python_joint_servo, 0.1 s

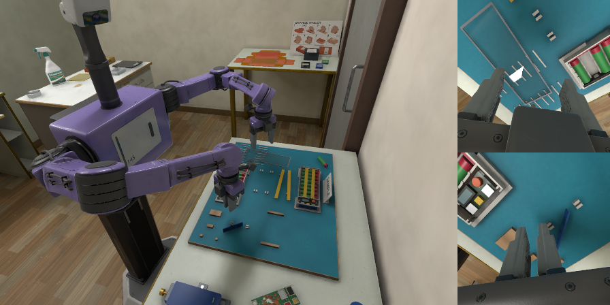R joints 110 16 66 96 84 83 -17, 463 -3 80, 0 1 -100, 91 -41 0, 14. L joints 94 71 91 111 -49 -115 38, 466 320 131, 0 1 -100, -65 -76 -1, 73. Torso joints 807. Base. Camera 730 -516 723, -36 72 -59, 91 42 -5
right.servo_j([1.914, 0.280, 1.152, 1.679, 1.466, 1.457, -0.297])
right.gripper.move(0.014)
left.servo_j([1.639, 1.245, 1.590, 1.940, -0.857, -2.013, 0.664])
left.gripper.move(0.073)
torso.move(0.807)
base.move(0.000, 0.000, 0.000)

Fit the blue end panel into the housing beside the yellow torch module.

right.servo_j([1.923, 0.349, 1.119, 1.667, 1.471, 1.452, -0.104])
left.servo_j([1.640, 1.245, 1.590, 1.940, -0.857, -2.014, 0.665])
